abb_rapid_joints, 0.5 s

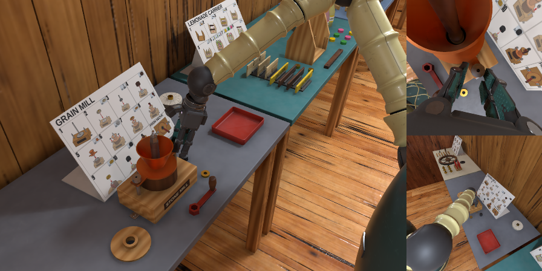R joints 143 34 30 110 -59 -42 19, 755 -198 146, 27 15 -95, 47 -89 -1, 35. Torso joints 557. Base. Camera 398 615 903, 25 -73 -63, -95 -33 0
MoveAbsJ [143.3,34.1,29.9,110.3,-58.8,-42.1,18.6], vmax, fine, tool0;
g_MoveTo 35.3;
Set_torso [557.3];
Set_base [0.0,0.0,0.0];

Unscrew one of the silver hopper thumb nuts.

MoveAbsJ [147.2,25.5,24.1,111.8,-58.4,-38.2,42.2], vmax, fine, tool0;
Set_torso [556.4];
Set_base [-0.1,0.0,0.0];
